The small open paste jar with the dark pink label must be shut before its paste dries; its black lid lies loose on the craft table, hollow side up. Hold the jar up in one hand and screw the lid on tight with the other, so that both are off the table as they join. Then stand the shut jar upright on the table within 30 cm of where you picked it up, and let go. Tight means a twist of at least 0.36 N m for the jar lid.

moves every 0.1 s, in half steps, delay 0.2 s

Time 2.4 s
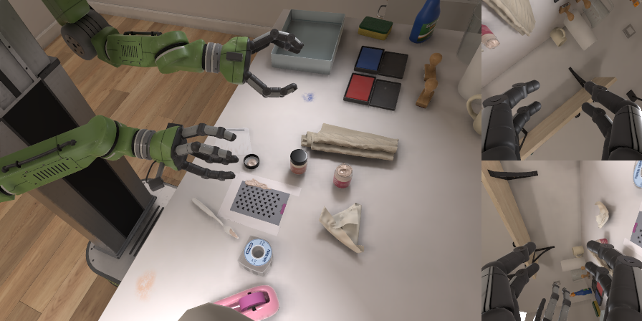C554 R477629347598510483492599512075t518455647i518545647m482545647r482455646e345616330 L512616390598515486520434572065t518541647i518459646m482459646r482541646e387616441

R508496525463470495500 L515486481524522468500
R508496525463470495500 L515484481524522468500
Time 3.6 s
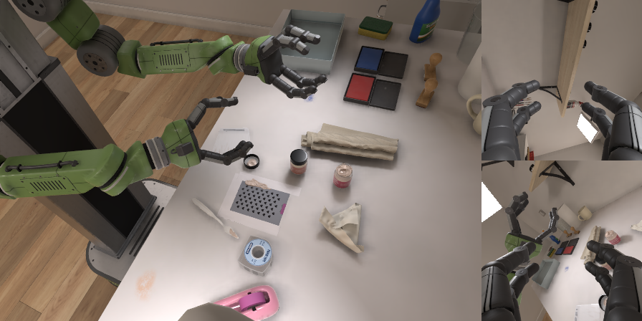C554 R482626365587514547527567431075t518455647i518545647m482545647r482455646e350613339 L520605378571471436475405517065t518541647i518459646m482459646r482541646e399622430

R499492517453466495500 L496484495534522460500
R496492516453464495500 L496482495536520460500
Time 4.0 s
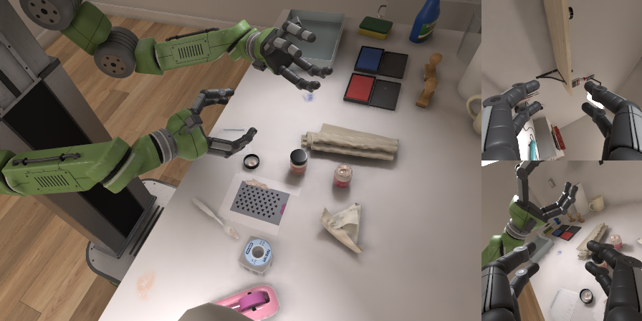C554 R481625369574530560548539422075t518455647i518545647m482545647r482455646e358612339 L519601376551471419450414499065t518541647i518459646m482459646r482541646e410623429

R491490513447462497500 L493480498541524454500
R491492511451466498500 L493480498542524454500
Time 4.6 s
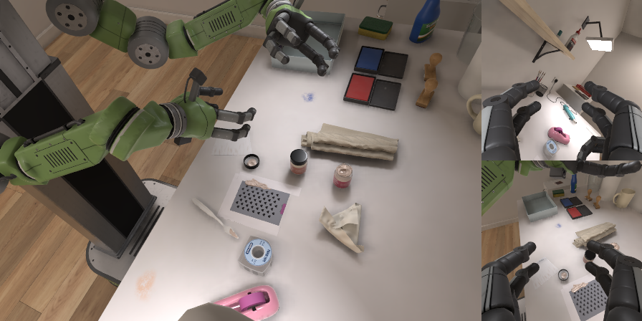C554 R479624373554558561575500434075t518455647i518545647m482545647r482455646e371608338 L517597375517496402412455487065t518541647i518459646m482459646r482541646e432618431

L494480502545528447500
L494482500541528450500
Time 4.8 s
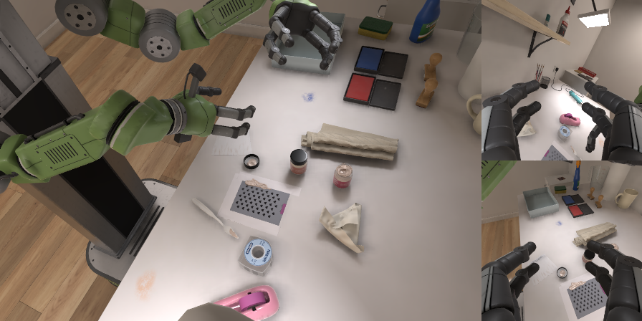C554 R479624373553559561576500434075t518455647i518545647m482545647r482455646e371608338 L516595375507510401403476491065t518541647i518459646m482459646r482541646e439614432

L496486499533524459500
L496490499522514475500
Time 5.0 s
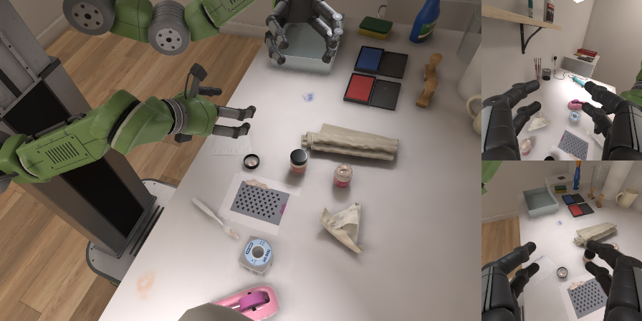C554 R479624373553559561576500434075t518455647i518545647m482545647r482455646e371608338 L516593376500525403400496499065t518541647i518459646m482459646r482541646e446610432

R496498499 L496494499509506489500
hold
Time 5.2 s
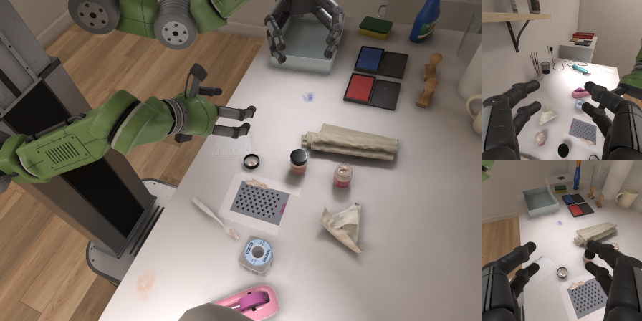C554 R479624373553559561576500434075t518455647i518545647m482545647r482455646e371608338 L516593376497533406400506505065t518541647i518459646m482459646r482541646e449607431

hold
hold
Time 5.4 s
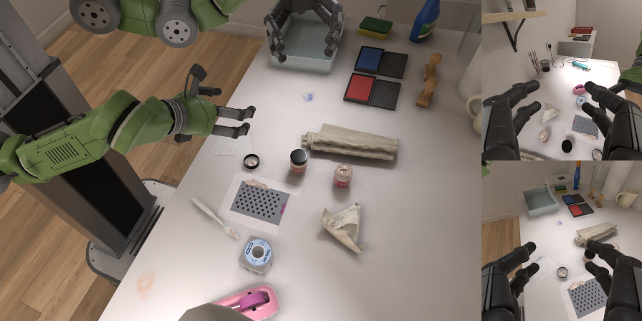C554 R478624373553559561576500434075t518455647i518545647m482545647r482455646e371608338 L516593376497534406400508506065t518541647i518459646m482459646r482541646e449607431

hold
hold
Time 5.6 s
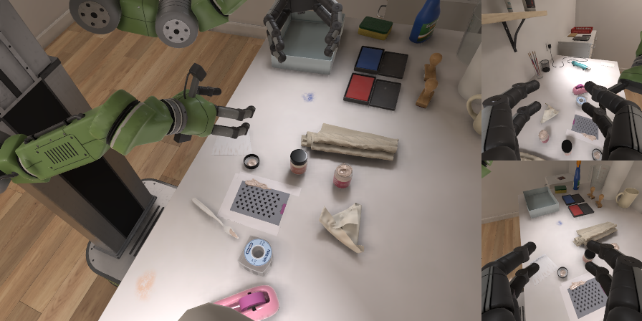C554 R478624373553559561576500434075t518455647i518545647m482545647r482455646e371608338 L516593376497534406400508506065t518541647i518459646m482459646r482541646e449607431

R496498499 L496498499
hold
L496498499
hold
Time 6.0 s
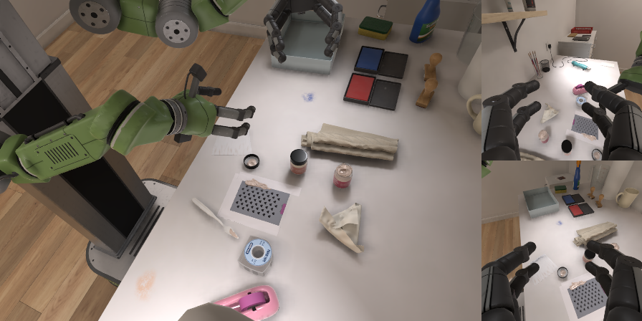C554 R478624373553559561576500434075t518455647i518545647m482545647r482455646e371608338 L515593376497534406400507506065t518541647i518459646m482459646r482541646e449607431

hold
R498500501 L498500499
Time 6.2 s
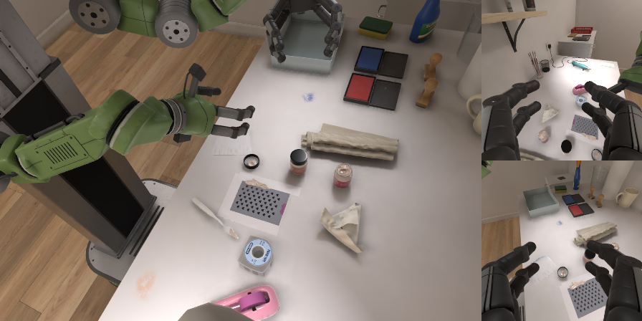C554 R478624373553559561576500434075t518455647i518545647m482545647r482455646e371608338 L515593376497534406400507506065t518541647i518459646m482459646r482541646e449607431

R498506501e502498499 L498506499e504512499
R498518499e502518499 L496518499e502522499
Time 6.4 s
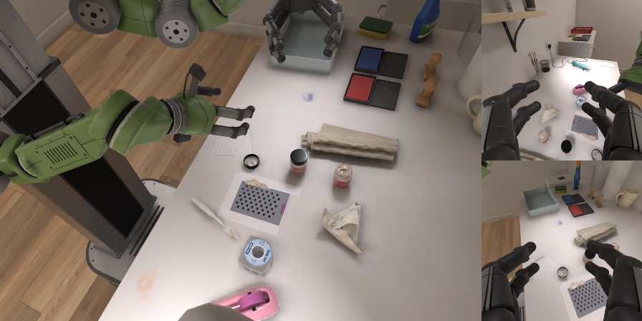C554 R478624373553559561576500434075t518455647i518545647m482545647r482455646e371608338 L515593376497534406400507506065t518541647i518459646m482459646r482541646e449607431

R498532499e502536499 L496530499e502534499
R498540499e502546499 L498540499e502544499
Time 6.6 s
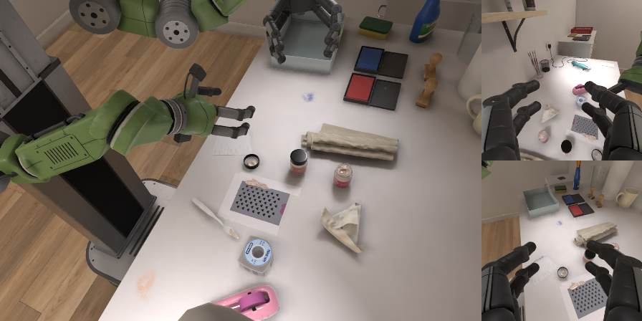C554 R478625373553559561576500435075t518455647i518545647m482545647r482455646e371609338 L515594376497534406400508506065t518541647i518459646m482459646r482541646e449610431

R498550501e500550500 L498550501e502550499
R498558501e500552500 L498558501e498552501
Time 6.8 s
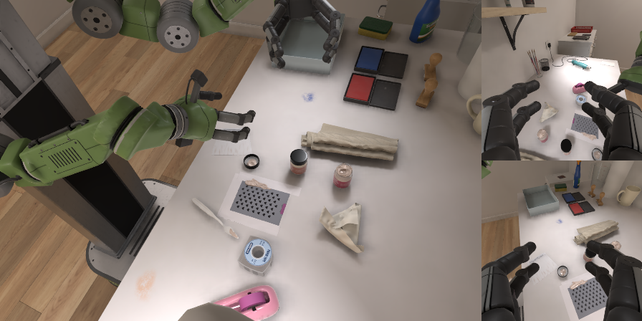C554 R478629373553559561576500434075t518455647i518545647m482545647r482455646e371614338 L515598376497534406400508506065t518541647i518459646m482459646r482541646e449614431

R498556499e500548500 L498554501e498548499
R498544499e500544500 L498544499e500544500
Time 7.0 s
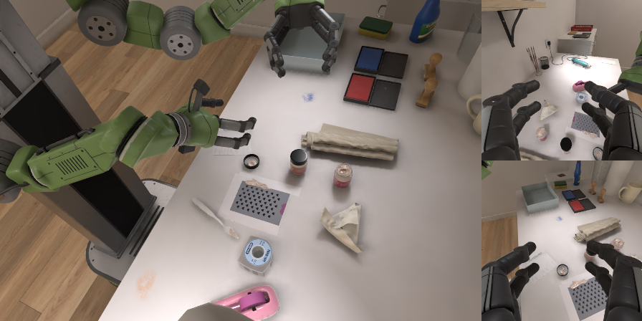C554 R478635373553559561576500434075t518455647i518545647m482545647r482455646e371620338 L515604376497534406400507506065t518541647i518459646m482459646r482541646e449620431

R498538501e502542499 L498540499e502542499
R498538501e502542499 L498538499e502542499
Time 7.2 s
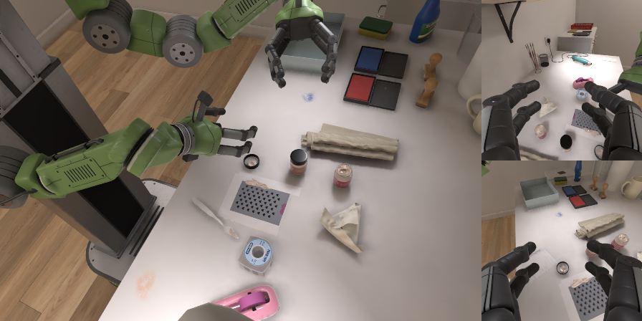C554 R478641373553559561576500435075t518455647i518545647m482545647r482455646e370625338 L515610376497534406400508506065t518541647i518459646m482459646r482541646e448625431

R498542499e502544499 L498542499e502542499
R498542499e500544500 L498542499e500544500
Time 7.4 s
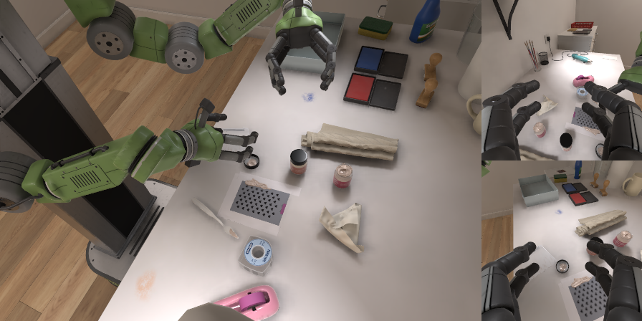C554 R478646373553559561576500434075t518455647i518545647m482545647r482455646e371629338 L515615376497534406400508506065t518541647i518459646m482459646r482541646e449630431

R498540499e502542499 L496540501e502542499
R498540501e502542499 L496538501e502542499
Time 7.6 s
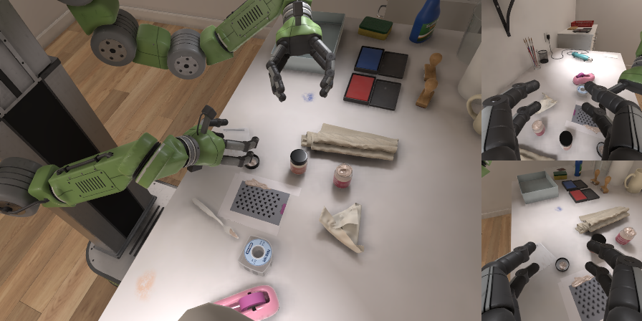C554 R478649373553559561576500434075t518455647i518545647m482545647r482455646e371632338 L515618376497534406400508506065t518541647i518459646m482459646r482541646e448632431

R498540501e502542499 L498538499e502542499
R498534499e502542499 L498536499e504540499
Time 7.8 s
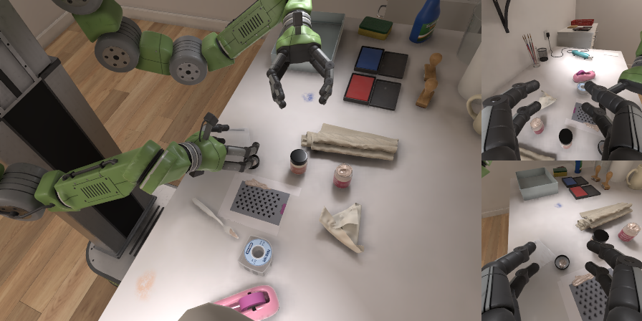C554 R478655373553559561576500434075t518455647i518545647m482545647r482455646e371639338 L515624376497534406400507506065t518541647i518459646m482459646r482541646e448639431

R498524499e504534499 L498524501e506532500
R498512501e502518499 L498510501e504516501
